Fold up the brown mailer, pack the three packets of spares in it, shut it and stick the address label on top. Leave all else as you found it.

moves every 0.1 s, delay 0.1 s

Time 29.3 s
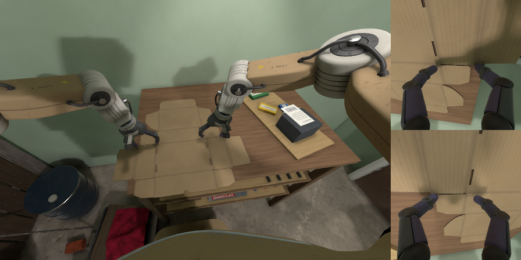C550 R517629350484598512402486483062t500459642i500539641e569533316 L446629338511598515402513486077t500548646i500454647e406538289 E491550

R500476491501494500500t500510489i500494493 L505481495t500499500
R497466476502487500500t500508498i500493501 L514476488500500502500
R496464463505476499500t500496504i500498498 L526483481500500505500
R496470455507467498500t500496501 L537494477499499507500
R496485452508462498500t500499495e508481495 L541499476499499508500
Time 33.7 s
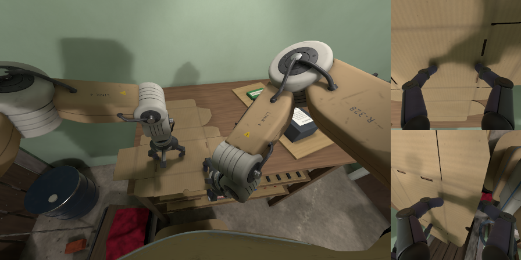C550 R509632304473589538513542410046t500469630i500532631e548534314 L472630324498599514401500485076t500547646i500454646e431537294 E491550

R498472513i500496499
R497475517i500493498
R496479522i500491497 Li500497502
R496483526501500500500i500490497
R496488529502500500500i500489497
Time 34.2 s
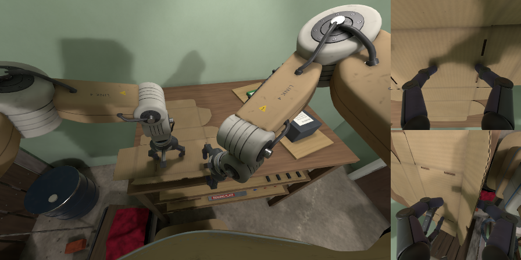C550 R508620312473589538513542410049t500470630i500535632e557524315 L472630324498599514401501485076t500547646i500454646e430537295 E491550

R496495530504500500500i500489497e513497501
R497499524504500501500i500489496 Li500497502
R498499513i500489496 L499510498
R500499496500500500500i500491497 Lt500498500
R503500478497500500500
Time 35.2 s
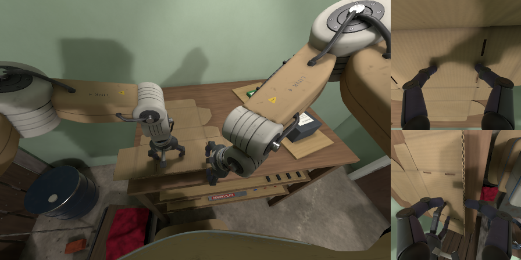C550 R511619307474590535491534406038t500470630i500524629e557522314 L472630324499599514401501484076t500546646i500454647e430537294 E491550

R512497485486532508500i500505502e507492500
R511499488486533507500e507493500
R511499489486533507500i500503500e512497501
R510501490486532506500e515500502 Li500497501
R509504491486532505500i500501500e513503502
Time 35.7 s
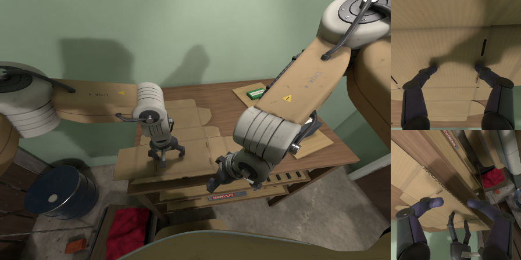C550 R517618301478594526441509420043t500470630i500529631e560520314 L472630324499599514401501484076t500546646i500454647e430537294 E491550

R508507491486533505500e512507502
R507509491486532504500
R505512492488530499500
R504515495491528490500 Lt500498501
R501513504494520487500
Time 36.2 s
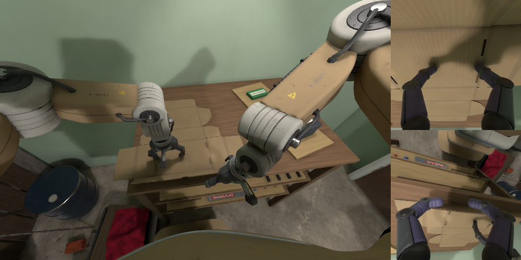C550 R521624296487598512404491473044t500469630i500530631e560524315 L472630324499599514401501484076t500547646i500454646e430537294 E491550

R497505519498509492500 L499510498
R496499529
R496498532500498500500
R497498526502490500500e507495500
R499498517504478498500
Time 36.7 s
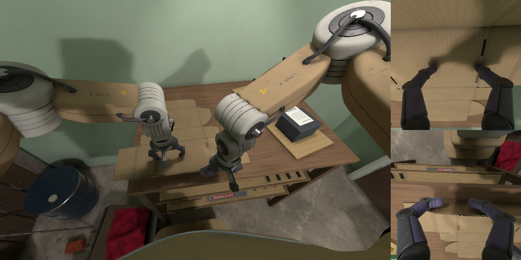C550 R520626306499600510401500484044t500469630i500530631e561524315 L472630324498599514401501484076t500547646i500454647e430537294 E491550

R498498510505469497500
R498498508506466498500
R497498507506466499500
R495498506505465498500e501495499
R493498506504465498500e502494499 Lt500498500i500496501
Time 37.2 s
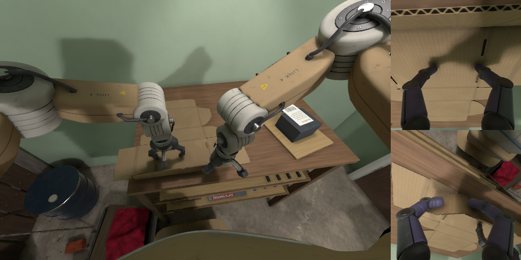C550 R519625313494598517427508432043t500470630i500530631e561521315 L472630324498599514401501484076t500547646i500454646e430537294 E491550

R490498504503466499500
R486498502503469499500
R481498500502476499500
R483498499501485500500
R490499499
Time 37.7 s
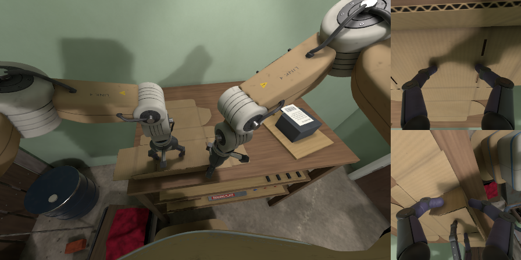C550 R513625315487598517468513406044t500470630i500530631e560521314 L472630324499599514401501484076t500547646i500454646e430537294 E491550

R497499499500499500500 Li500496502
Rt500500501
hold
Ri500499500
R499499499500496500500t500509497i500487496
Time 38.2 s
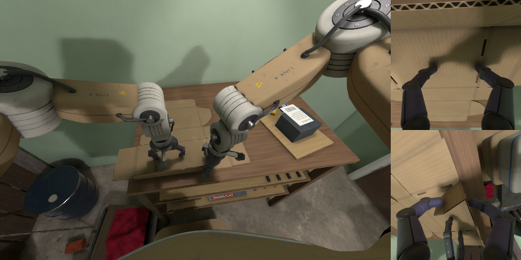C550 R510625314486598517474513404045t500469631i500531631e559521314 L472630324499599514401501484076t500547646i500454646e430537294 E491550

R498500499500487499500t500518492i500476488
R498500499501478498500t500523489i500468481
R499499499501471498500t500515492i500474484e503495499 Lt500498501
R498498498501475498500t500512497i500480491
R495498498500487499500t500509499i500486498 Lt500498501
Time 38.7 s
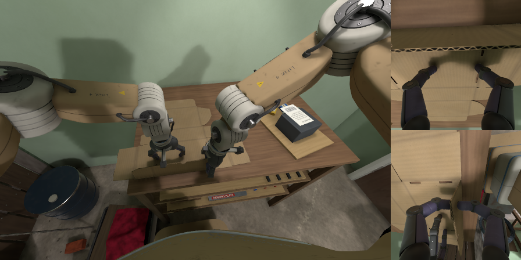C550 R509625313484598512511514402004t500488624i500509621e560520314 L472630324499599514401501484076t500546646i500454647e430537294 E491550

R492498496500496500500t500511497i500486497
R490500495t500513495i500484495
R488501494t500512495i500485496
R486502494t500509497i500488496 Li500494501
R485503494499510501500t500505499i500492499 Lt500495500
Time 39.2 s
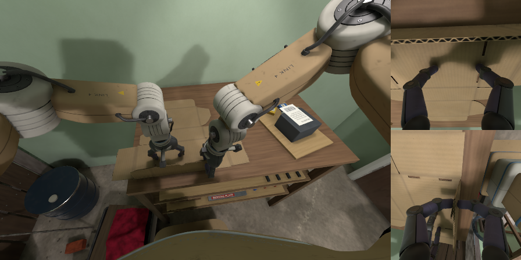C550 R507625312484598512514514402003t500490627i500510627e557519314 L472630324499599514401501484076t500548646i500456647e429537294 E491550

R485502494499529503500t500502500i500496499 Li500493501
R487501495500532503500t500500501i500498500
R491500497500519502500t500499500i500499499
Rt500499500i500499499 Li500494501
R498499499500501500500i500500499
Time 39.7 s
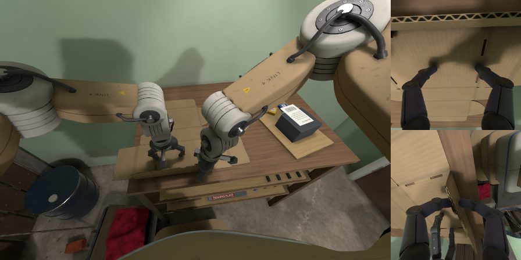C550 R504625310485598516479513403008t500487629i500513629e553522313 L472630324499599514401501484076t500546646i500454646e430537294 E491550

Rt500499500i500501500
Rt500499501
Rt500499501i500500501 Li500494502
Rt500499501i500500501
hold
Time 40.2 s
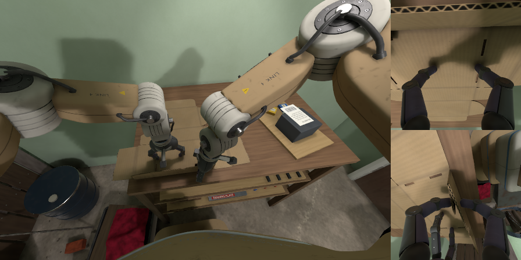C550 R504625310486598516480513403012t500486630i500515630e552522313 L472630324499599514401501484076t500546646i500454646e430537294 E491550

R501499499
R502496498
R504490497t500499500i500501500
R505480494t500497500i500503499 Li500494501
R507470493t500492501i500506499e508474494
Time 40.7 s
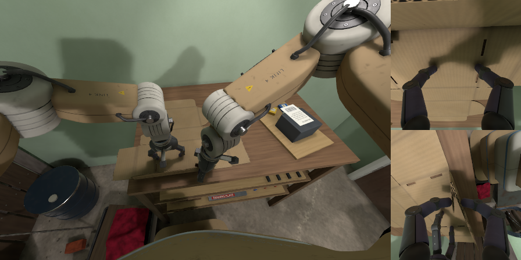C550 R505621309485598516480513403017t500484630i500518631e554518313 L472630324499599514401501484076t500546646i500454647e430537294 E491550

R510464495t500483500i500515499e513468492
R513464499499503500500t500483500i500516499 Lt500497501
R513474506497513501500t500491500i500508500
R513485512495523502500t500499499i500501500
R512494515493529503500t500502500
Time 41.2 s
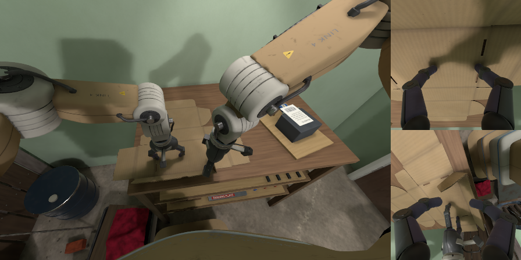C550 R511607310486598515462509408047t500468630i500532630e563507310 L472630324498599514401501484076t500546646i500454647e430537294 E491550

R511497516493532504500
R511498516493533504500t500501500
R511499516493533504500
R511499516493533504500e516505501
R511499516493534504500e516506501
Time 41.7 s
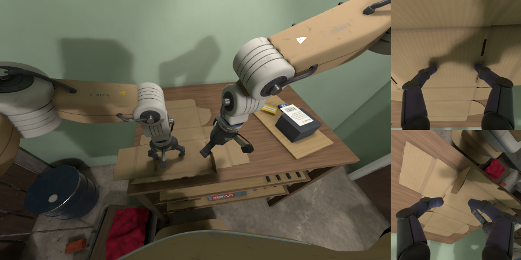C550 R517606319487599510416494446044t500469630i500530630e573510312 L472630324498599514401501484076t500546646i500454646e430537294 E491550

R511498516493534504500e515505500 Lt500497500
R510501521493529504500
R508512535494517502500
R506523549494506500500
R505528555495501499500
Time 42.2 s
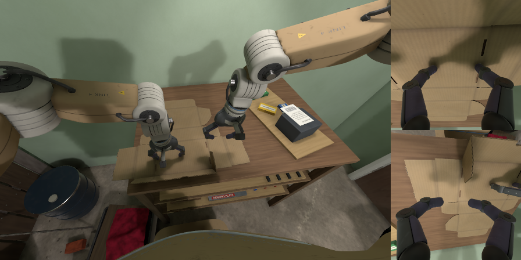C550 R521609332485599504402486485044t500469630i500530630e578514313 L472630324499599514401501484076t500547646i500454646e430537294 E491550

R503528551496499499500
R502529539
R501530528500499500500
R500532522
R499528516
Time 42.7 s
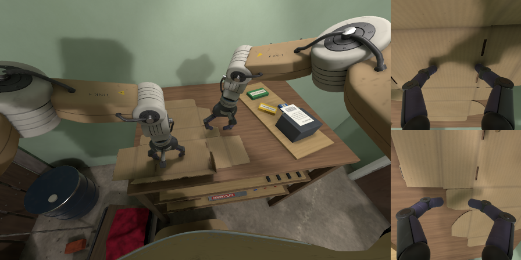C550 R522627355486599497402486486044t500469630i500530630e562533316 L472630323499599514401501484076t500546646i500454646e430537294 E491550

R499515508
hold
hold
R500499499
hold
R500501499
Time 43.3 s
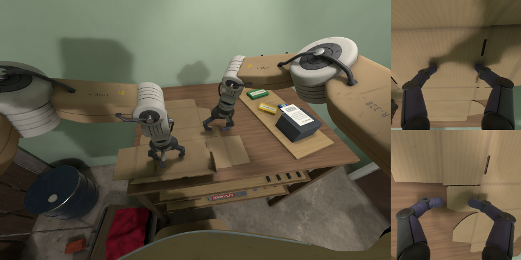C550 R522631358486599498402486485044t500469630i500530630e559537316 L472630323499599514401501484076t500546646i500454646e430537294 E491550

R498506499
R497509500
R496506500e492513497
R496502499 Lt500498501
R496501498
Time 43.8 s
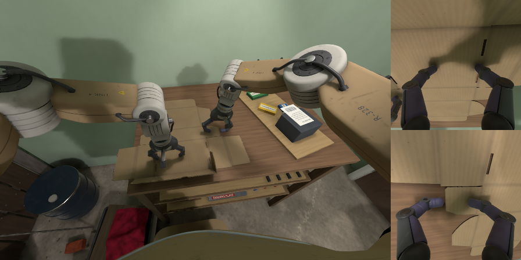C550 R521634358486599498402486485044t500470630i500530630e556541315 L472630323499599514401501484076t500546646i500454646e430537294 E491550

R495501498
R496500498
R496500498t500500501
R497498498
R497496498t500502501 Lt500497500
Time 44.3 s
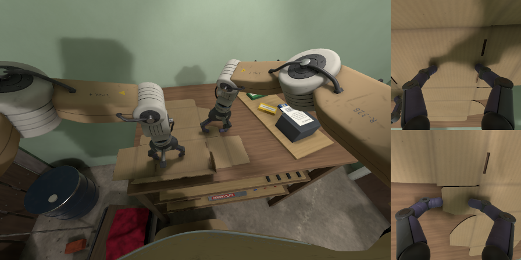C550 R519634358487599498402487485045t500468630i500530630e555541315 L472630324498599514401501484076t500547646i500454646e430537294 E491550

R498492498 Li500493501
R497487498t500504500
R494481497
R490478497t500505499
R485478496t500506498
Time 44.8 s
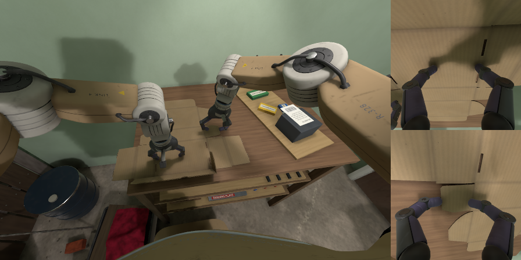C550 R518628358486599498402486485047t500466632i500530630e555536315 L472630323499599514401501484076t500547646i500454646e430537294 E491550

R487482496
R500493498t500508497
R513504500t500508498
R519514501500500500500 Li500493502
R516519501t500499500
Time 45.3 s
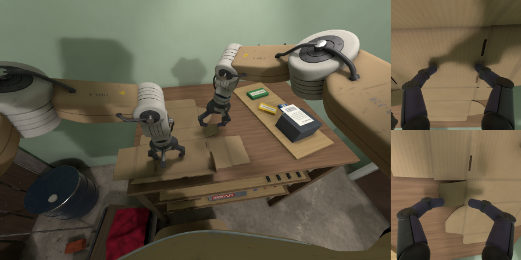C550 R519625358486599498402486485040t500473629i500530630e558535316 L472630323499599514401501484076t500546646i500454646e430537294 E491550

R505522499t500496501
R497521499
R490512498
R487503497
R486499496 Lt500497501
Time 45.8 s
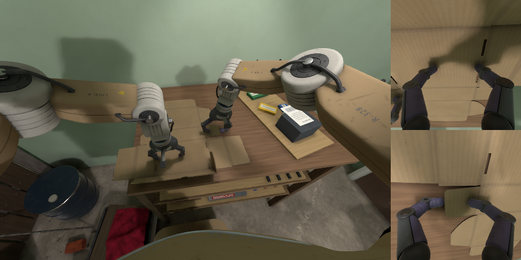C550 R519634358486599498402486485043t500470630i500530630e554541315 L472630323499599514401501484076t500547646i500454647e430537294 E491550

R486496497 Li500492501
R488486497501500501500
R489478497502500502500
R487475497504500504500
R484479496507500506500
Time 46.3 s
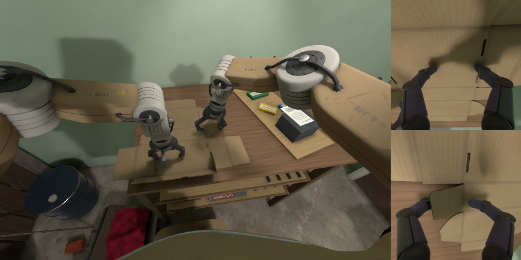C550 R512628357485599500402485485044t500469630i500530630e555537315 L472630323499599514401501484076t500546646i500454647e430537294 E491550

R478483495510499509500
R474488495511498511500
R471494494510498512500e516501501
R470501493508499511500
R472509494506499507500t500501499
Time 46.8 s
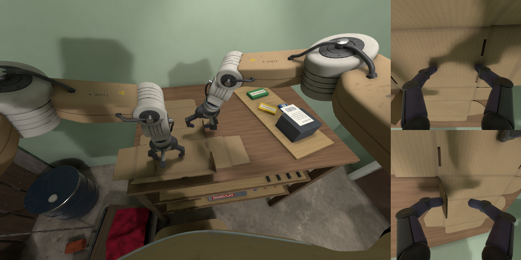C550 R499622355468593516407471479044t500469630i500530630e564535316 L472630323499599514401501484076t500546646i500454647e430537294 E491550

R476516495503499504500
R482518497
R489515498 Lt500498500
R496507499
R503499499
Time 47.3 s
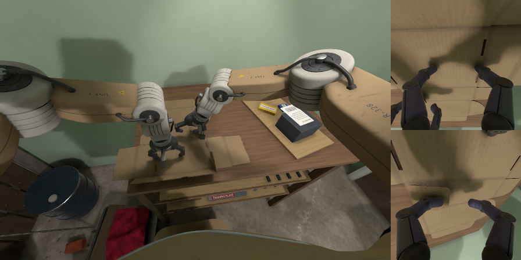C550 R489630353463591519408467477044t500470629i500530630e559542316 L472630323499599514401501484076t500546646i500454647e430537294 E491550

R512486499500500499500t500500501 Li500493500
R522477498499501498500
R529477493497501496500
R532482486496501495500 Li500493501
R534484479494501494500
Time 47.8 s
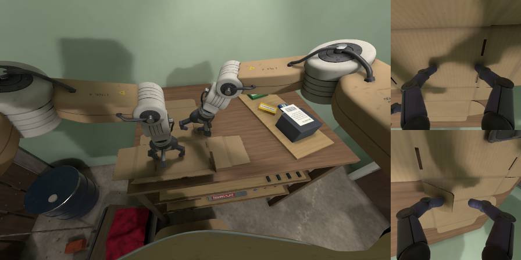C550 R498622351467593518407470479044t500470630i500530630e568534317 L472630323498599514401500484076t500546646i500454646e430537294 E491550

R537488476492501493500
R542496477491501492500e520486497
R548503478491500491500 Li500493502
R552508480491500491500
R553512483491500492500
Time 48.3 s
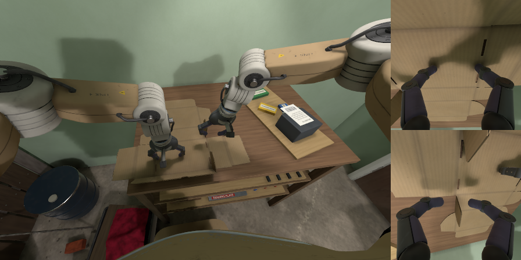C550 R521620340479598505403480483043t500470630i500530630e582529315 L472630323498599514401501484076t500546646i500454646e430537294 E491550

R547516488494500494500 Lt500498501i500493502
R540519493497500497500
R537522496
R531520497
R517510499
